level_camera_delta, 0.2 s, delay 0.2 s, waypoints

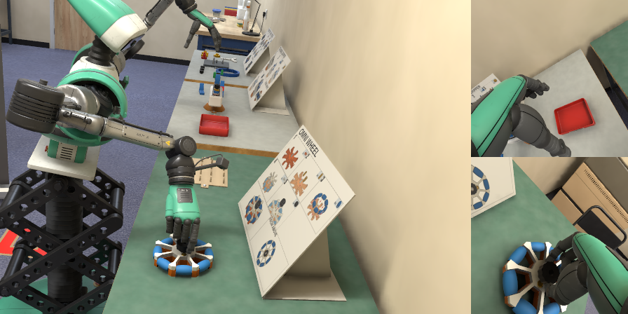R -33 619 947, 0 100 -1, 25 -1 -97, 16, tips 2 25 122, 18 68 124, 6 45 63, -10 43 56, -22 42 51. L -85 315 1814, 0 100 0, -98 0 -18, 96, tips 15 12 123, 21 -106 124, 4 -106 125, -13 -107 122, -28 -104 102. Base. Camera 663, 5 38 92, 99 -13 0

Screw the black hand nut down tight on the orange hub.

R499506500501501502502t500499500i500501500r500499501l501499501 L501500499500500500500 B500500500
